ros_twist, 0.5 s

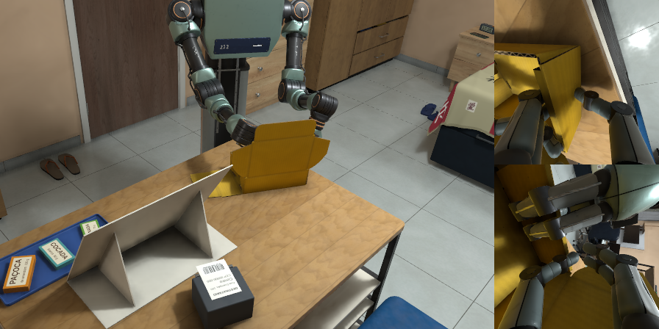R 634 81 86, 17 88 -43, 5 43 90, 6, tips 0 -5 139, 12 17 146, -12 18 147. L 581 87 25, 18 -38 -91, 7 92 -37, 1, tips 0 4 139, 12 -15 146, -12 -14 146. Base. Camera 1858 -556 955, -78 28 -56, 29 95 7

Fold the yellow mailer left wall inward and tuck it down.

right_twist: {linear: {x: 0.002, y: 0.001, z: 0.027}, angular: {x: 0.00, y: 0.00, z: 0.00}}
right_gripper: {position: 0.063}
right_thumb: {thumb_x: 0.000, thumb_y: -0.006, thumb_z: -0.001}
right_index: {index_x: 0.000, index_y: 0.006, index_z: 0.000}
right_middle: {middle_x: 0.000, middle_y: 0.005, middle_z: 0.001}
left_twist: {linear: {x: 0.001, y: -0.001, z: 0.006}, angular: {x: 0.00, y: 0.00, z: 0.00}}
left_gripper: {position: 0.003}
left_thumb: {thumb_x: 0.000, thumb_y: 0.041, thumb_z: 0.021}
left_index: {index_x: 0.000, index_y: -0.050, index_z: 0.022}
left_middle: {middle_x: 0.000, middle_y: -0.054, middle_z: 0.024}
cmd_vel: {linear: {x: 0.000, y: 0.000}, angular: {z: 0.000}}
